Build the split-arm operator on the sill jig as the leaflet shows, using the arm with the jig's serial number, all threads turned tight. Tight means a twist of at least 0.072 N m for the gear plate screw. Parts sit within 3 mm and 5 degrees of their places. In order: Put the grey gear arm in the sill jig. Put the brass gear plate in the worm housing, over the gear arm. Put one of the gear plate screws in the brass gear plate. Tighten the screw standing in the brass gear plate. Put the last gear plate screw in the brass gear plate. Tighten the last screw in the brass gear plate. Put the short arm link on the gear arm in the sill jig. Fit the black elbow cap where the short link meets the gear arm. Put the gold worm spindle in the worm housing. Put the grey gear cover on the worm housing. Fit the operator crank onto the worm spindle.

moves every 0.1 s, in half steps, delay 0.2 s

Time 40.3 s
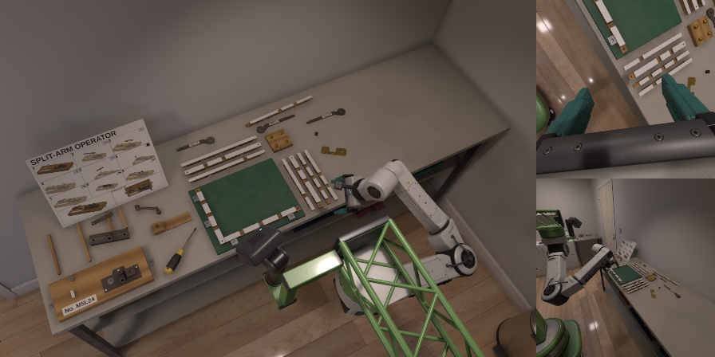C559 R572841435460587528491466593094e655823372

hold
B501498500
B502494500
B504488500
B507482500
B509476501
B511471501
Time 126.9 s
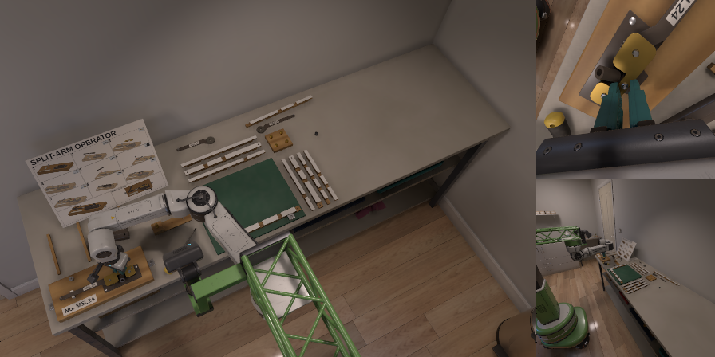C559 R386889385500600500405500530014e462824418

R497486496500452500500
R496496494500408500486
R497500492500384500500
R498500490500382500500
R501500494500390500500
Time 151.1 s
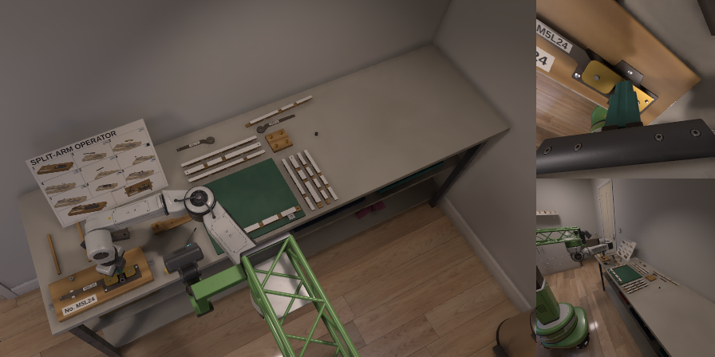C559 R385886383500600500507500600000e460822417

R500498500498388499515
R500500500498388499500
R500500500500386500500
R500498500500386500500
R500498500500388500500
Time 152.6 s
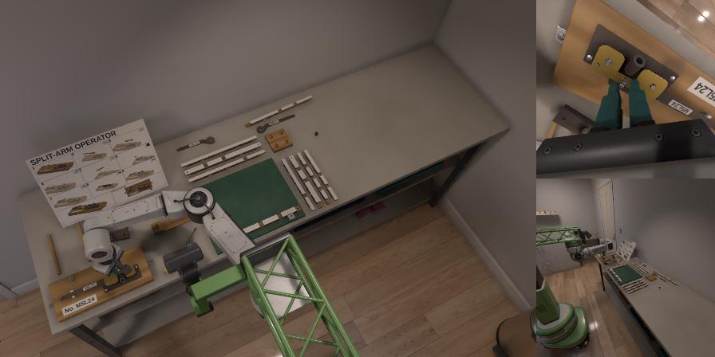C559 R383886384500600500467500406015e459824416

hold
R500504500
R500510500
R500514500
R500512500500500500485
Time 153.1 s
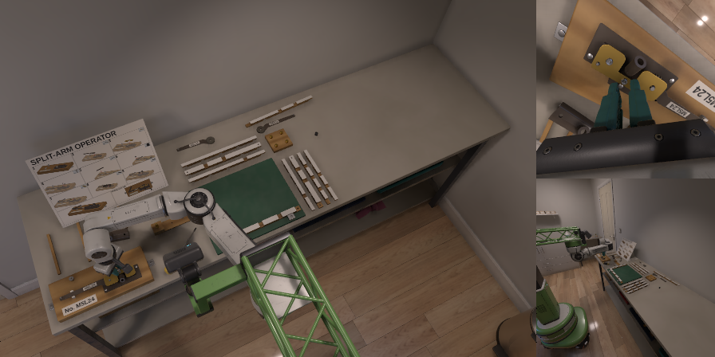C559 R383887384500600500467500406015e459825416

R500508500
hold
hold
hold
hold
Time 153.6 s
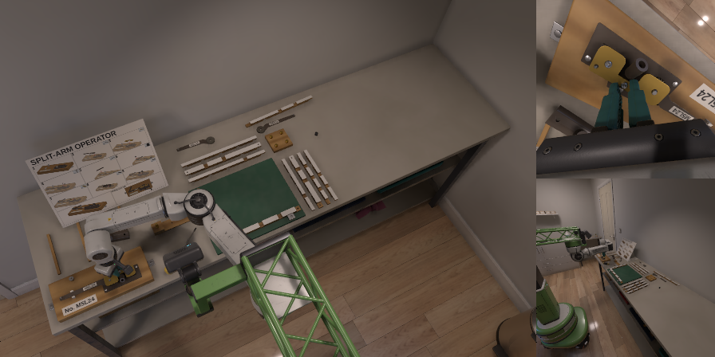C559 R383889384500600500467500406008e459826416

R500498500500506500500
R502498501500530500500
R503498504500558500500
R503498504500572500500
R504498504500574500500
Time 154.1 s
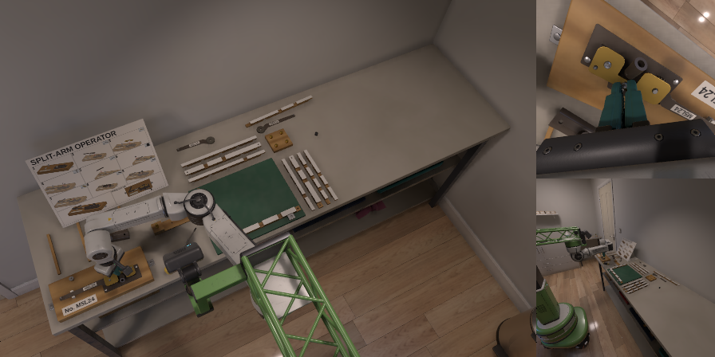C559 R384889384500600500448500415007e460826416

R505498503500574500500
R505498503500574500500
R505498503500574500500
R505498503500574500500
R506498501500576500500
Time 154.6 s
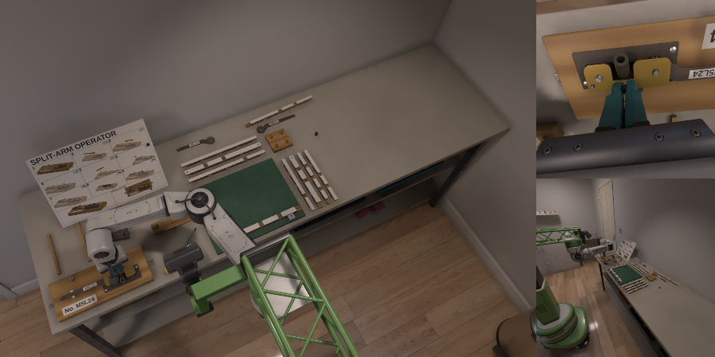C559 R385889385500600500406500466007e461826417

R504498500500570500500
R503498499500546500500
hold
hold
hold
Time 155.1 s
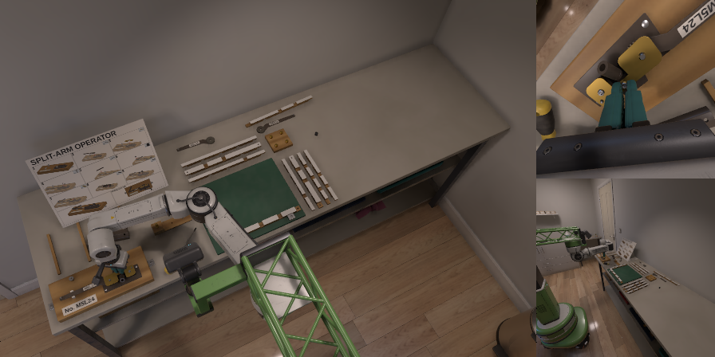C559 R386889385500600500401500513007e461825418

hold
hold
hold
R500496500
hold
hold
R500496500500500500510
R500496500500500500508
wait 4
R501488498
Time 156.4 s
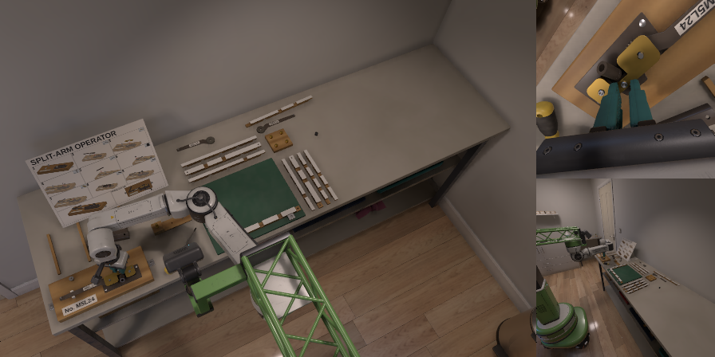C559 R386889385500600500401500513015e461825418

R501466498
R500448500
R500446500
R500460500
hold
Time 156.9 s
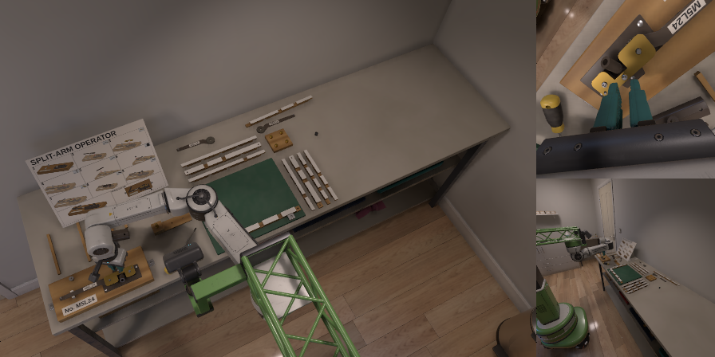C559 R386879385500600500401500513015e462820418

R500496500
hold
hold
R495500506500512504540
R487500516501528512540
R483500525500540518540
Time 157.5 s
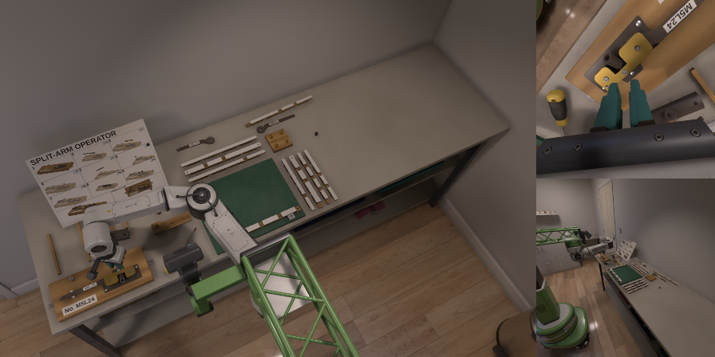C559 R385878386498600500402498519015e462819418

R481500529500548522540
R479500532501552525540
R479500532501552525540
R479500532501552525540
R480500535501552525540e517506511
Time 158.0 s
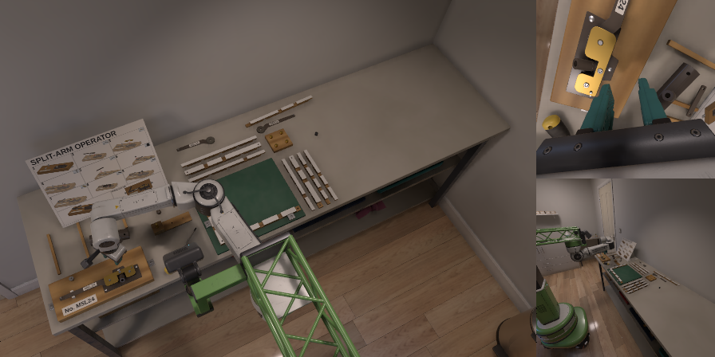C559 R380878393480598505419481555045e468819422

R480498535501552525540
R480498535501552525500
R480496535501552525500
R483500534500552522500
R483500534500552522500
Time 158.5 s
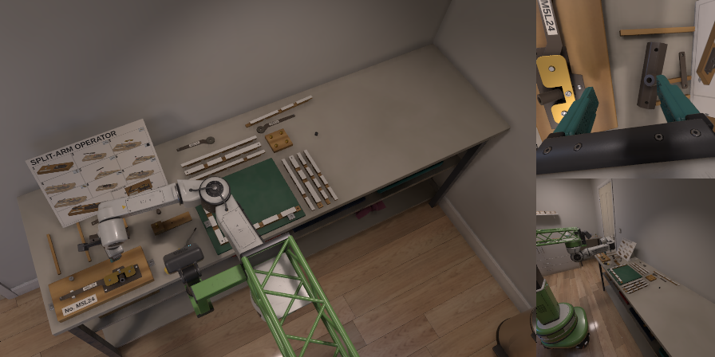C559 R375878402464591519460466585090e471819424

R483498534501554525500
R482498536501554525500
R484498537502552523500
R485500535502552523500
R485498535501552525500
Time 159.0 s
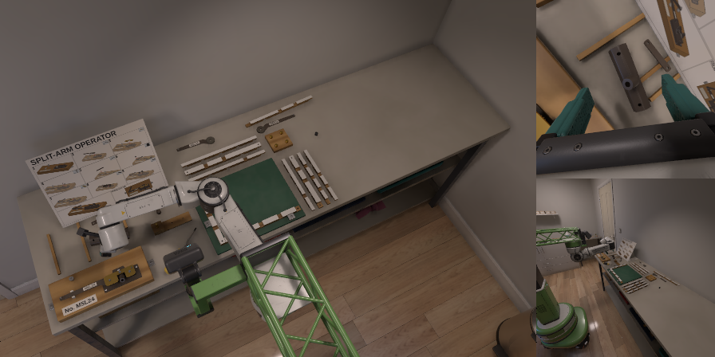C559 R370878412459583539511463592094e469819423

R487498536501552525500
R488498537501554525500
R487500536502552523500
R485506539502552523500
R480518548502550523500
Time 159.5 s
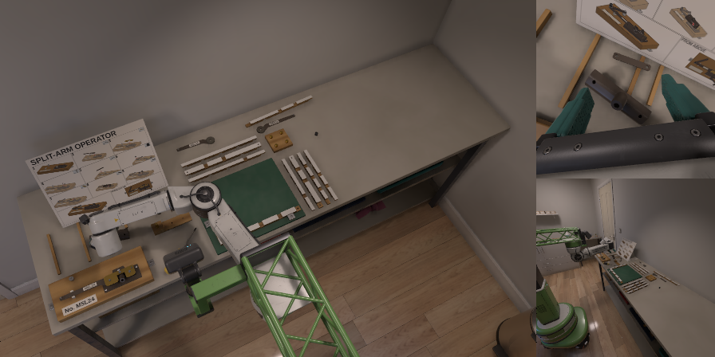C559 R366878423467573559564471571094e463821418

R476530557501546521500
R477532555501536516500
R480530544501524512500
R488516523
R496506507501502503500
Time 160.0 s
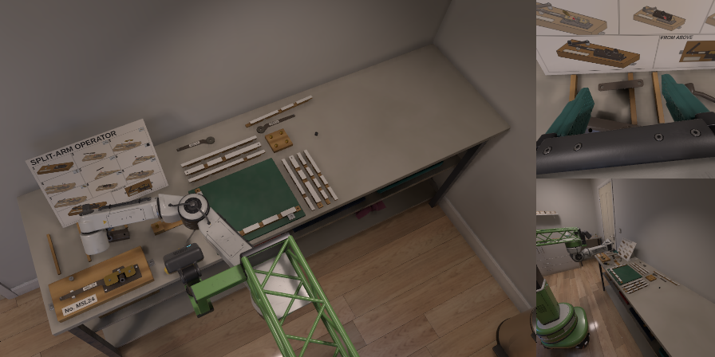C559 R360885436477569569587482546094e454828411

hold
hold
R493514510
R483532521
R480542521
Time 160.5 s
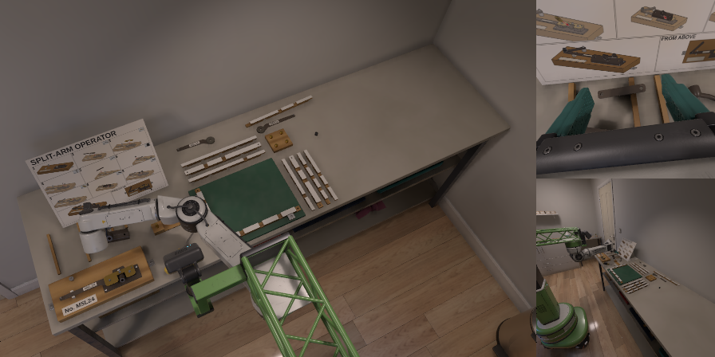C559 R359887437477568570587483546094e453829411

R484538519
R491532513500500500500
R496526503
R499514497
hold
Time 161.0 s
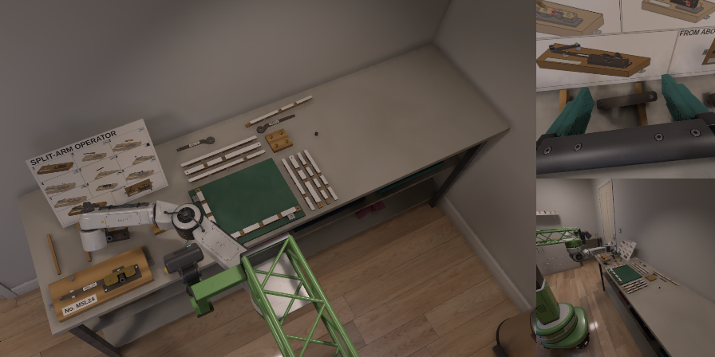C559 R356896441477568569587483546094e450835407

hold
R502502501500500500460
R502502501498500499460
R502502501498500499460
hold
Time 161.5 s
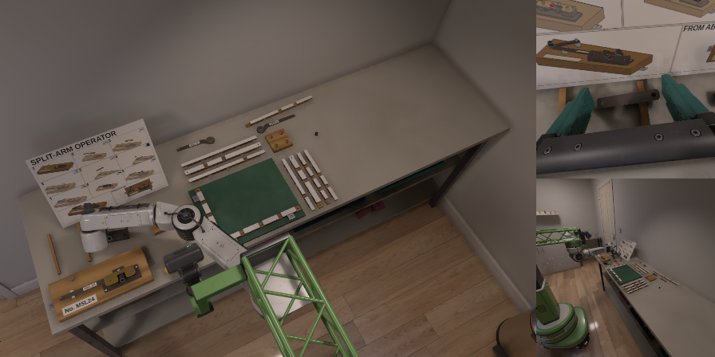C559 R356896441477568569587484546093e450835407

R500500500501500498460
R500500500501500498490
R500496500500500500490
R502476501500500500490
R500450500
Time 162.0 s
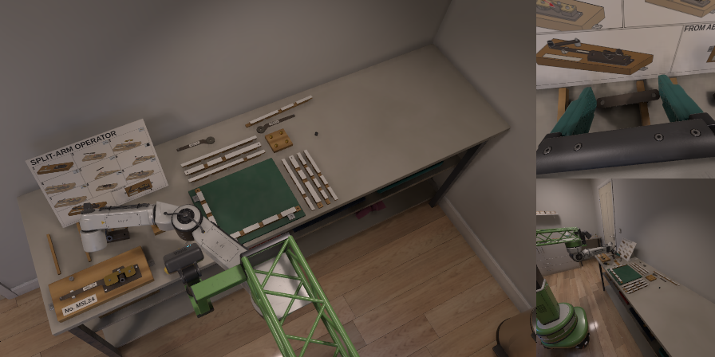C559 R356896441477569569587483546086e450835407

R497426492500498500500
R496418480499494502500
R494432450496482503500
R488458420496470504500
R485482401494462504500
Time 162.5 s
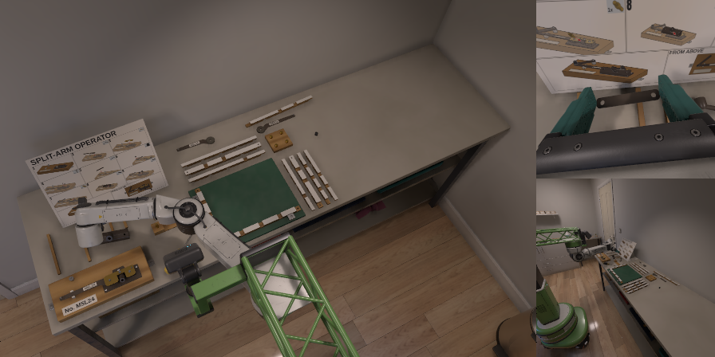C559 R355880436472569567584484551086e453826410

R483492395493460505500
R482498393493460505500
R485500392493460505500
R485500392493460505500
R486500390493460505500
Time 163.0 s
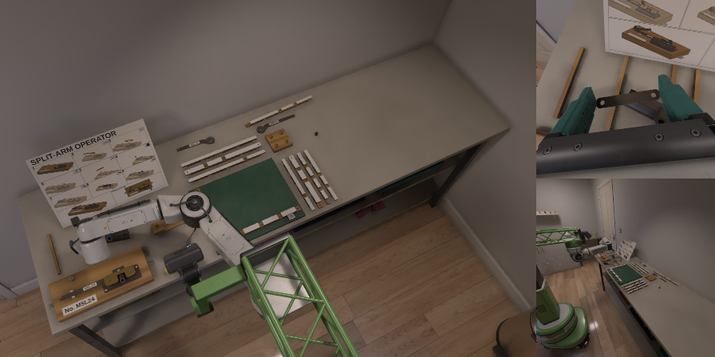C559 R351877405446571546559492581086e457826414

R486500390493460505500
R487502391494462504500
R487506400494468504500
R489508410496476503500
R492510427496484503500
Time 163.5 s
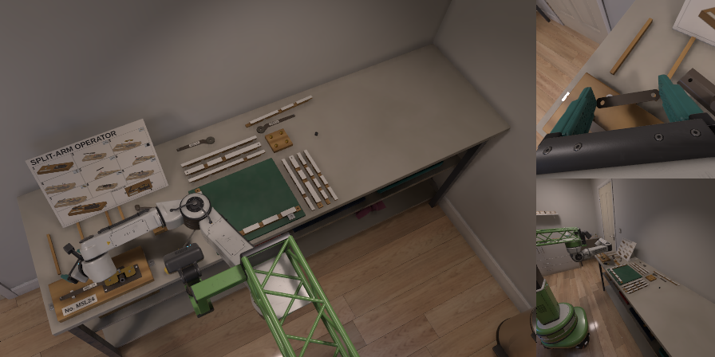C559 R347878378432570522530499595086e455829412

R495510444497490501500
R497506470499494502500
hold
R500498500500500500500
hold
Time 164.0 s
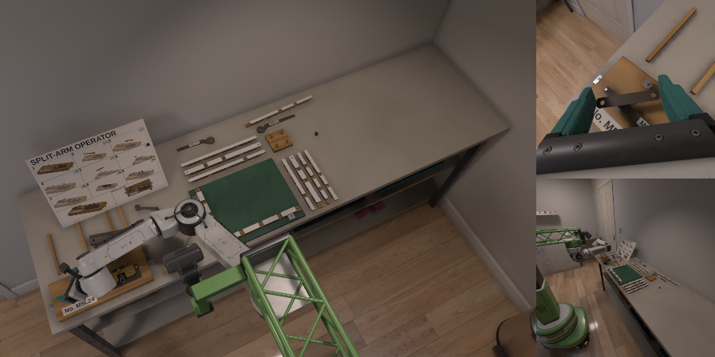C559 R346880368430569516523500597086e452831409

R497500501
R479506505
R462512510502500501500
R467518508
R482522504
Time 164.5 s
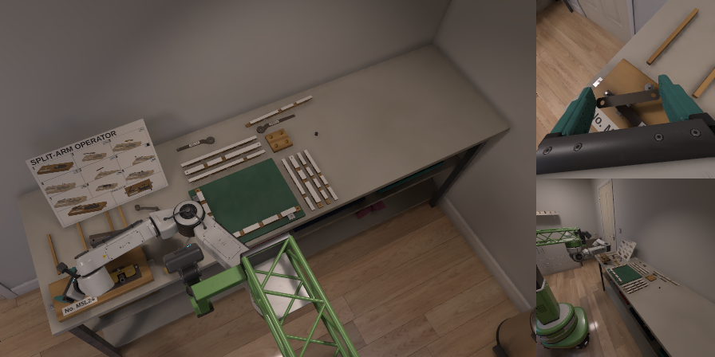C559 R342881369430570517523500597086e450832407

R494522504
R498518499
R501516498
R501518498
R500512500
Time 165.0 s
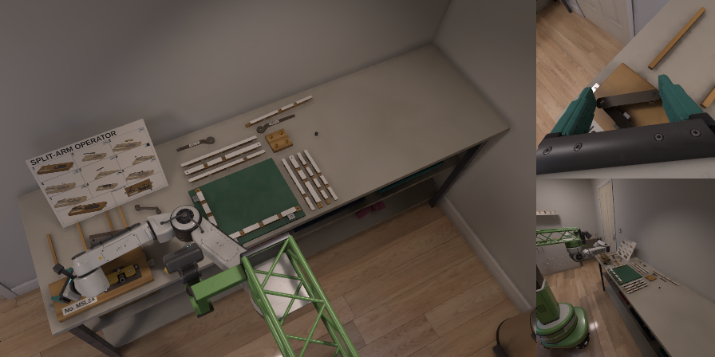C559 R339886369430569517523500597086e449835406

hold
hold
hold
R500500500500500500510
hold
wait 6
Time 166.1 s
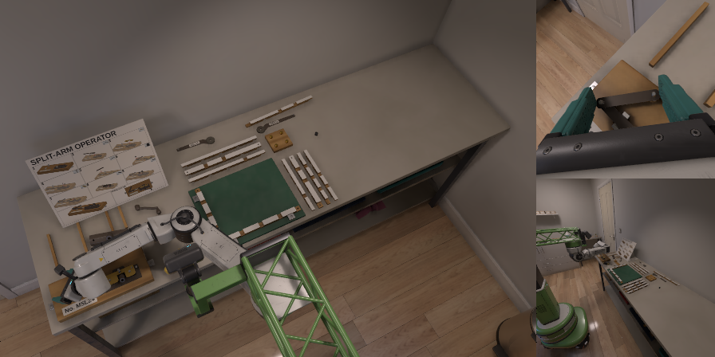C559 R339888369430569517523500597086e449836405

hold
hold
R500486500
R500462500
R500448500
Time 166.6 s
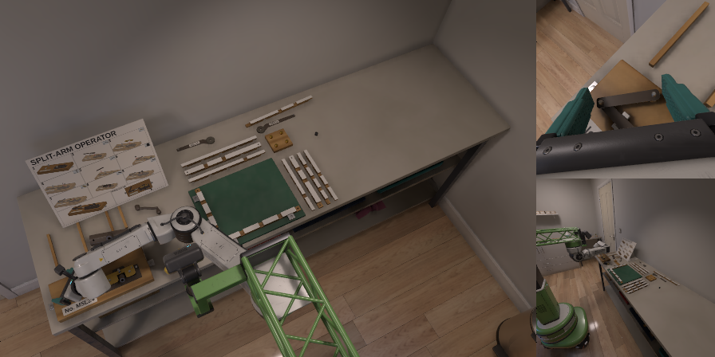C559 R339886369430569517523500597094e449836405

R501448498
R501460498
hold
R500494500
hold
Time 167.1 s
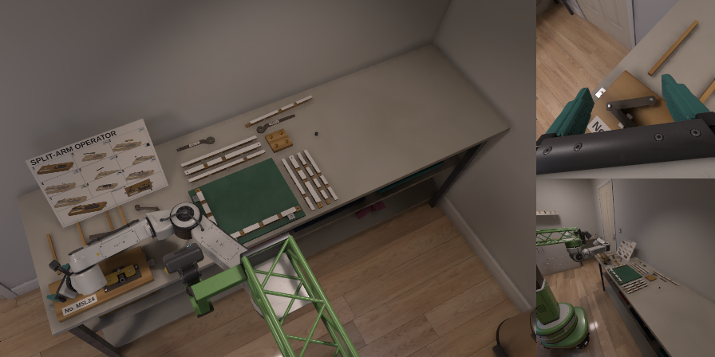C559 R339877369430569517523500597094e449830406

hold
R522500518500504500460
R548500538502508501460
R572498558502512501460e554486554
R582498563502514501500
R590498571502516501460
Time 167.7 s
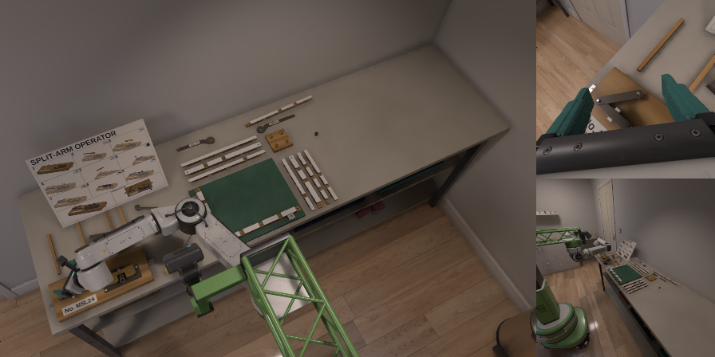C559 R348877376430569521528499596086e455829413

R590498570502516501460
R590500570503516499462
R590500570503516499500
R589500572502516501500
R589500572502516501500
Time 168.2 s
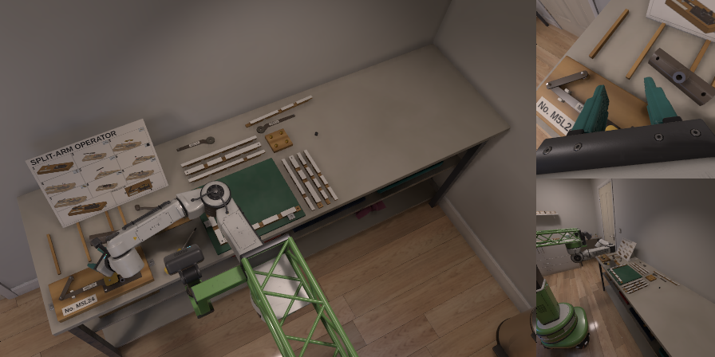C559 R372877394433567532541498591041e475827427

R590498570502514501500e589488533
R590498570502514501500e590488529
R590498570502516501500e593492524
R589502569502516501500e594496518
R589500569502516501500e597494512
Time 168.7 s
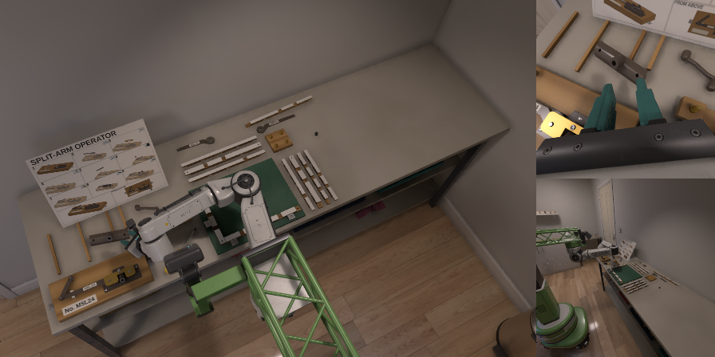C559 R396876413438566542554497584030e500825435

R590500570502516501500e599496507
R590498570502516501500e600492501
R591502568502516501500e601494495
R590494570502516501500e599490489
R590496570502516501500e599492485
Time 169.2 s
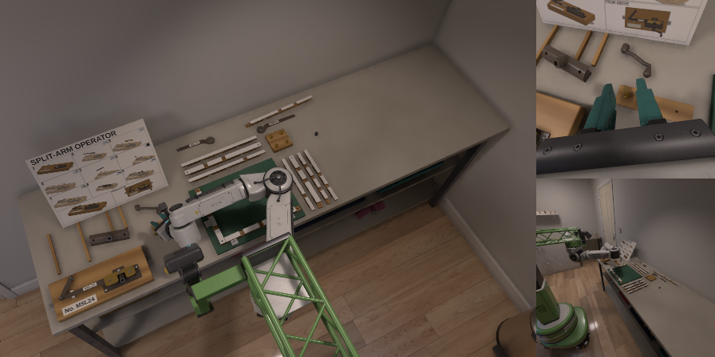C559 R420877432443564552565497576030e526824436

R590500570502516501500e597492479
R591502568502516501500e594494473
R591502568502516501500e590494467
R589498567502514501500e588494463
R590492570502514501500e582490461
